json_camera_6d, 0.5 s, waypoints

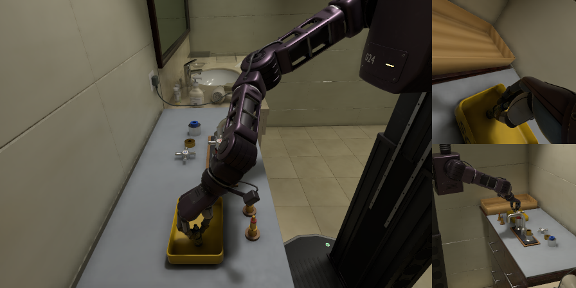R -43 192 513, 0 83 55, -92 22 -33, 9, tips 13 27 104, 20 48 106, 5 48 105, -8 35 51, -18 34 46. Base. Camera 1321, -3 -84 -54
{"arm": {"position": [-0.043, 0.192, 0.513], "rotation": [0.391, 0.510, -0.766, -0.921, 0.216, -0.326], "gripper": 0.009, "thumb": [0.013, 0.027, 0.104], "index": [0.020, 0.048, 0.106], "middle": [0.005, 0.048, 0.105], "ring": [-0.008, 0.035, 0.051], "little": [-0.018, 0.034, 0.046]}, "base": [0.000, 0.000, 0.000]}

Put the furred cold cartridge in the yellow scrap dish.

{"arm": {"position": [-0.044, 0.195, 0.515], "rotation": [0.389, 0.514, -0.764, -0.921, 0.213, -0.326], "gripper": 0.000, "thumb": [0.012, 0.030, 0.103], "index": [0.020, 0.045, 0.105], "middle": [0.005, 0.045, 0.104], "ring": [-0.008, 0.035, 0.051], "little": [-0.018, 0.034, 0.046]}, "base": [0.000, 0.000, 0.000]}
